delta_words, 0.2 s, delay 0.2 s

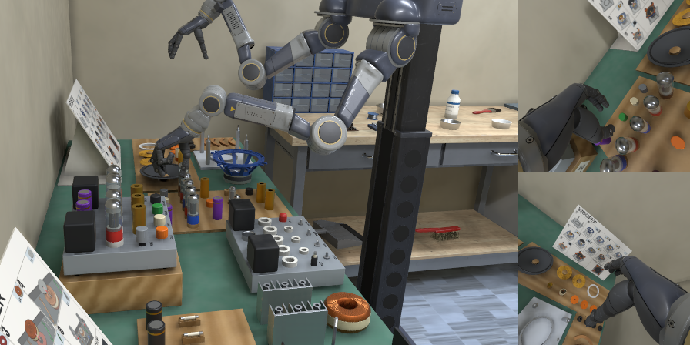R -232 221 1857, 0 100 0, -97 0 -25, 96, tips 15 -12 123, 21 106 124, 4 106 125, -13 107 122, -28 104 102. L -207 469 1333, 1 100 1, 98 -1 -18, 36, tips 15 -21 124, 24 -72 126, 6 -72 126, -10 -40 66, -21 -39 59. Base. Camera 595, 2 33 95, 100 -6 0

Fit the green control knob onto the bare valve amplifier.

R right 0t500500500 L left 17 down 53 away 6 tipnear 1 ccw 5 open 1t500500500i500500500m500500500r500500500l500500500 B500500500
